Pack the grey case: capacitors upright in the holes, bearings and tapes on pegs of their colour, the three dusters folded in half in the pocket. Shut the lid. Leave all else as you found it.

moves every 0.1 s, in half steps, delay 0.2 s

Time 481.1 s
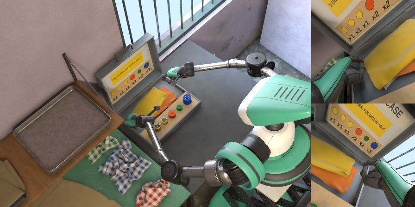C556 R485909559499600500426499567000t532578595i529609621m506540564r490537559l478537554e589849535 L431929504493600501575506435000t533422595i528395623m506460564r490462558l478463554e485871409

L506460495i501495498
L505458493500502500500
L505458493502504499500
L508458491503508497500
L510458490504510499500
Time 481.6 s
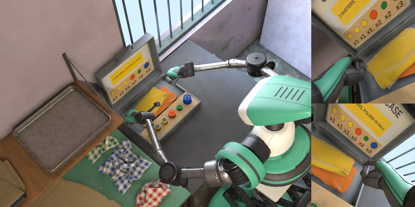C556 R486909559499600500426499568000t532578595i529609621m506540564r490537559l478537554e589849535 L433918504494600502575506434000t533422595i529390621m506460564r490462558l478463554e483868406

L510460487503508500500
L511462486502508499500
L513462487503508497500
L513464487504508499500
L511466486504508499500e493484475
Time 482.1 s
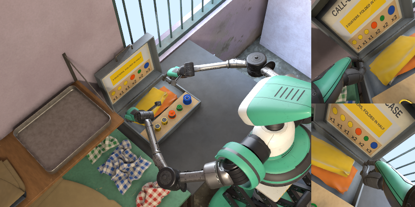C556 R486909559499600500426499568000t532578595i529609621m506540564r490537559l478537554e589849535 L436907501495600506569508428000t533422595i529390621m506460564r490462558l478463554e481866399

L511470486502508499500e494484477
L511472486502506499500e495488481
L511480488502504499500
L506490495
hold
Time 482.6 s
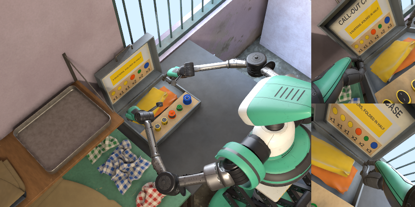C556 R486909559499600500426499567000t532578595i529609621m506540564r490537559l478537554e589849535 L439900497496600509565509424000t533422595i529390621m506460564r490462558l478463554e480863393

hold
R496506495
R491512492499498498500
R488518489499496498500
R489520486499496498500
R490524488499496498500
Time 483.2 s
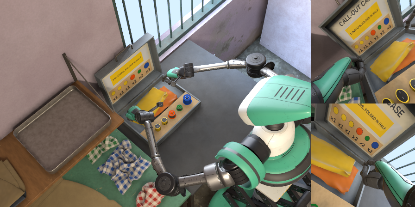C556 R484911558499600499426500567000t532578595i529609621m506540564r490537559l478537554e587850533 L439899497496600509564509424000t533422595i529390621m506460564r490462558l478463554e479863393

R489526486499496498500
R490526488499496498500
R490524488499496498500
R493524488496498498500
R494524487496500498500
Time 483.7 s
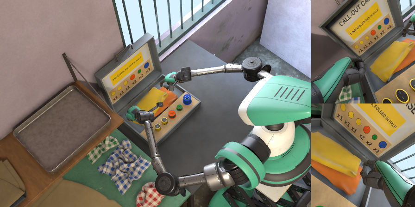C556 R481918554501600498423502564000t532578595i529609621m506540564r490537559l478537554e583853530 L439899497496600509565509424000t533422595i529390621m506460564r490462558l478463554e479863393

R496522488497500497500
R497518490
R499508496499500498500
R500502500
hold
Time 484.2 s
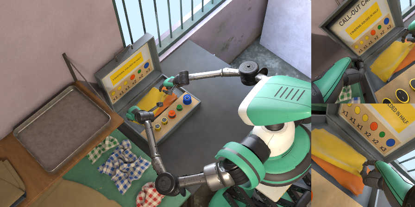C556 R480924551504600495423506563000t532578595i529609621m506540564r490537559l478537554e580855527 L439899497496600509565509424000t533422595i529390621m506460564r490462558l478463554e479863393

hold
R503498497
R505498496
R505500496
R505500496
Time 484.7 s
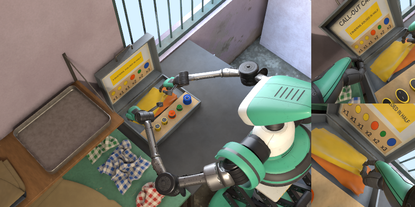C556 R480924551504600495423506563000t532578595i529609621m506540564r490537559l478537554e580855527 L439899497496600509565509424000t533422595i529390621m506460564r490462558l478463554e479863393

R506500495499500498500
R508498494
R508498494499500498500
R508498494
R508500494499500498500
